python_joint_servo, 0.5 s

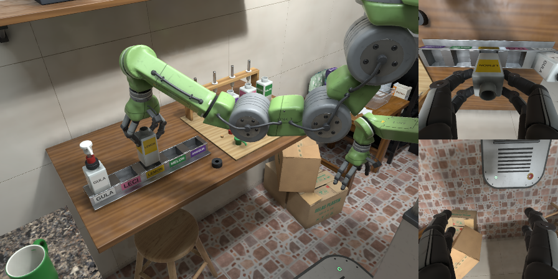R joints -3 -53 52 70 156 82 70, 251 -187 713, 0 0 -100, 0 100 0, 126, tips 18 -74 147, 18 74 147, -18 74 147, -18 -74 147. L joints 42 23 45 52 132 142 0, 516 550 1062, 20 1 -98, -8 100 0, 45, tips 18 30 146, 18 -31 146, -18 -31 146, -18 31 146. Torso joints 790. Base. Camera -244 773 1584, 70 -41 -58, -53 -85 -3
right.servo_j([-0.057, -0.928, 0.909, 1.228, 2.731, 1.432, 1.218])
right.gripper.move(0.126)
right.move_thumb(0.018, -0.074, 0.147)
right.move_index(0.018, 0.074, 0.147)
right.move_middle(-0.018, 0.074, 0.147)
right.move_ring(-0.018, -0.074, 0.147)
left.servo_j([0.737, 0.400, 0.779, 0.909, 2.303, 2.485, -0.003])
left.gripper.move(0.045)
left.move_thumb(0.018, 0.030, 0.146)
left.move_index(0.018, -0.031, 0.146)
left.move_middle(-0.018, -0.031, 0.146)
left.move_ring(-0.018, 0.031, 0.146)
torso.move(0.790)
base.move(0.000, 0.000, 0.000)

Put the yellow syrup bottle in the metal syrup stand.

left.servo_j([0.742, 0.384, 0.713, 0.948, 2.372, 2.404, 0.042])
left.gripper.move(0.031)
left.move_thumb(0.018, 0.004, 0.136)
left.move_index(0.018, 0.009, 0.129)
left.move_middle(-0.018, 0.008, 0.130)
left.move_ring(-0.018, -0.008, 0.130)
